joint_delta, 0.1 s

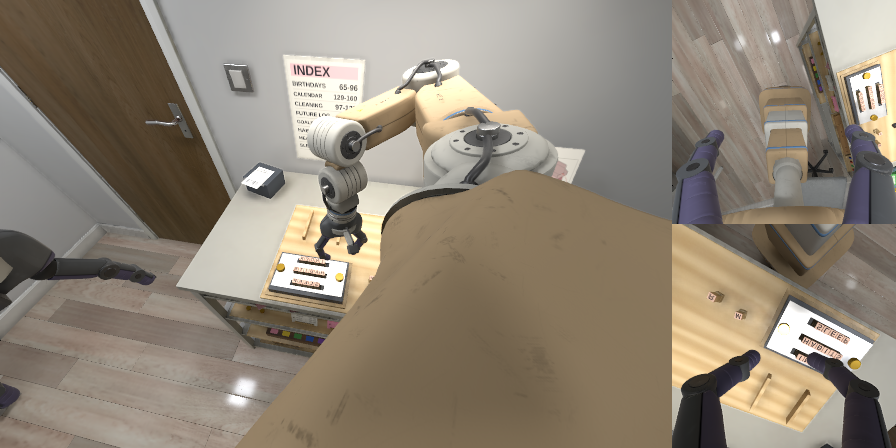R joints 74 72 -91 141 -84 -16 114, 212 -368 180, 0 0 -100, 71 70 0, 50, tips 0 -34 146, 0 33 146. L joints 131 -12 -108 80 -70 44 -87, 347 -2 409, 0 0 -100, 0 -100 0, 126, tips 0 75 146, 0 -74 147. Torso joints 653. Base. Head -60 50. Camera 54 -70 698, 32 -56 -77, -87 -50 0

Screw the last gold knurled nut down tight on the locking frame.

done
